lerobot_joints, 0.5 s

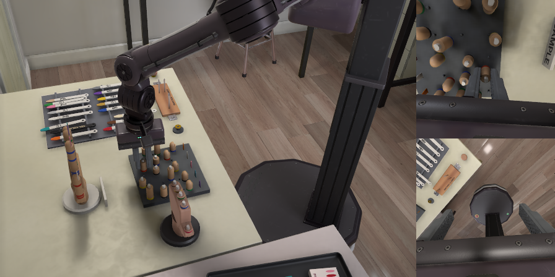R joints 156 -5 -135 97 -28 59 -161, 442 36 1143, 0 0 -100, 0 -100 0, 110. L joints -39 100 3 92 -54 7 44, 356 538 818, -1 0 -100, 82 58 -1, 15. Torso joints 739. Base. Camera -82 1253 1626, 26 -71 -66, -93 -37 3
{"right_j1.pos": 155.6, "right_j2.pos": -4.6, "right_j3.pos": -135.2, "right_j4.pos": 97.1, "right_j5.pos": -27.7, "right_j6.pos": 59.0, "right_j7.pos": -161.1, "right_grip.pos": 100, "left_j1.pos": -38.8, "left_j2.pos": 100.4, "left_j3.pos": 3.0, "left_j4.pos": 92.1, "left_j5.pos": -53.7, "left_j6.pos": 6.9, "left_j7.pos": 43.5, "left_grip.pos": 14, "t1.pos": 738.6, "forward.pos": 0.0, "left.pos": 0.0, "turn_left.pos": 0.0}

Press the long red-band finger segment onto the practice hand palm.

{"right_j1.pos": 155.4, "right_j2.pos": -4.6, "right_j3.pos": -135.2, "right_j4.pos": 97.3, "right_j5.pos": -27.7, "right_j6.pos": 58.6, "right_j7.pos": -161.0, "right_grip.pos": 100, "left_j1.pos": -19.1, "left_j2.pos": 100.0, "left_j3.pos": -12.8, "left_j4.pos": 94.1, "left_j5.pos": -57.5, "left_j6.pos": 7.2, "left_j7.pos": 42.1, "left_grip.pos": 0, "t1.pos": 741.2, "forward.pos": -0.2, "left.pos": 0.0, "turn_left.pos": 0.0}
